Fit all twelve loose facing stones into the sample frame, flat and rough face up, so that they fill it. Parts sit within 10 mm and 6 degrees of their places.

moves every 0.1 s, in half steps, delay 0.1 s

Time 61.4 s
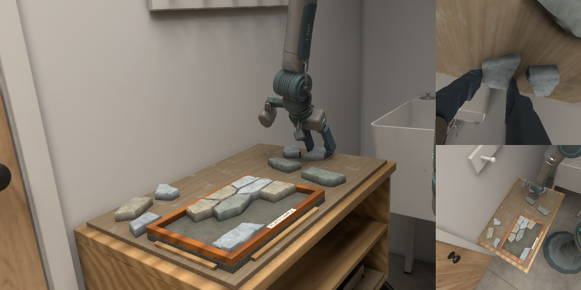C515 R563588540528583548420492560050e566443486

R499442493500498500500
R492446481500488500500
R479454463500476500500
R460470433502458499500
R443482406500442500500
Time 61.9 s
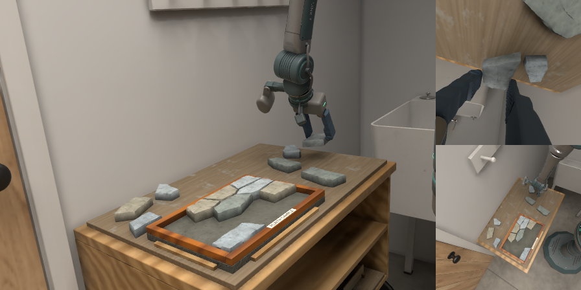C515 R561577536523583550415492553050e568433481

R433494386500428500500
R428496379500422500500
R428498375498414501500
R427498373498410500500
R427500373498408500500
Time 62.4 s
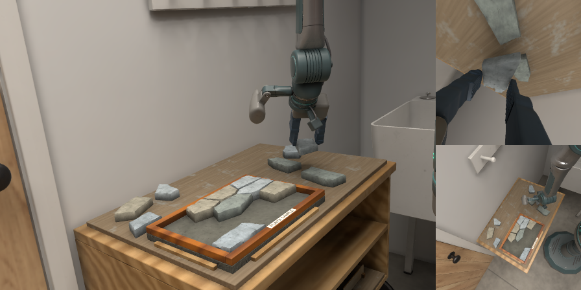C515 R543575506486583554401493486050e559427465

R426500372498406500500
R428498372497404501500
R429496371499402502500
R430496369499402502500
R433498367499404501500
